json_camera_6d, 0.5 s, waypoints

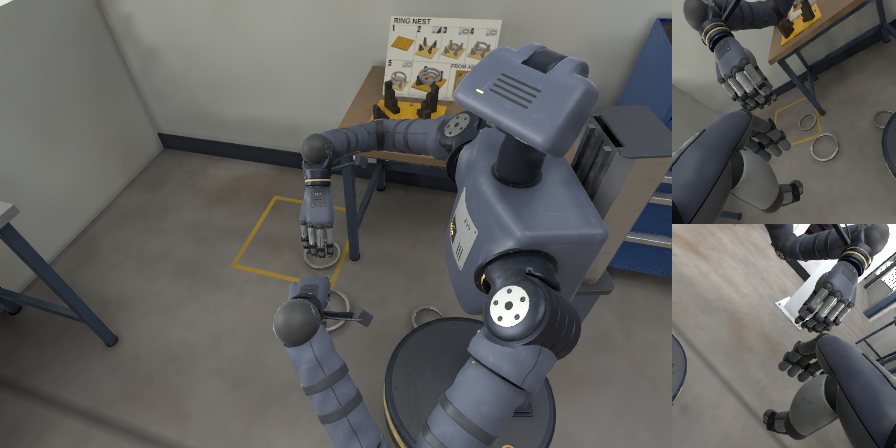R -19 46 985, 7 78 62, -3 62 -78, 50, tips 15 14 124, 21 80 125, 4 80 125, -12 80 122, -27 82 109. L -26 179 856, 8 58 81, -2 82 -58, 39, tips 15 -20 124, 21 -74 125, 4 -73 125, -12 -75 122, -27 -76 109. Base. Camera 1624, -8 -69 -72
{"right": {"position": [-0.019, 0.046, 0.985], "rotation": [0.997, -0.036, -0.070, -0.032, 0.621, -0.783], "gripper": 0.050, "thumb": [0.015, 0.014, 0.124], "index": [0.021, 0.080, 0.125], "middle": [0.004, 0.080, 0.125], "ring": [-0.012, 0.080, 0.122], "little": [-0.027, 0.082, 0.109]}, "left": {"position": [-0.026, 0.179, 0.856], "rotation": [0.996, -0.035, -0.079, -0.017, 0.815, -0.579], "gripper": 0.039, "thumb": [0.015, -0.020, 0.124], "index": [0.021, -0.074, 0.125], "middle": [0.004, -0.073, 0.125], "ring": [-0.012, -0.075, 0.122], "little": [-0.027, -0.076, 0.109]}, "base": [0.000, 0.000, 0.000]}

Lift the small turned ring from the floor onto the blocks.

{"right": {"position": [-0.018, 0.046, 0.986], "rotation": [0.997, -0.036, -0.070, -0.032, 0.621, -0.783], "gripper": 0.051, "thumb": [0.015, 0.014, 0.124], "index": [0.021, 0.080, 0.125], "middle": [0.004, 0.080, 0.125], "ring": [-0.012, 0.080, 0.122], "little": [-0.027, 0.082, 0.109]}, "left": {"position": [-0.026, 0.179, 0.856], "rotation": [0.996, -0.035, -0.078, -0.017, 0.815, -0.579], "gripper": 0.039, "thumb": [0.015, -0.020, 0.124], "index": [0.021, -0.074, 0.125], "middle": [0.004, -0.074, 0.125], "ring": [-0.012, -0.075, 0.122], "little": [-0.027, -0.076, 0.109]}, "base": [0.000, 0.000, -0.283]}
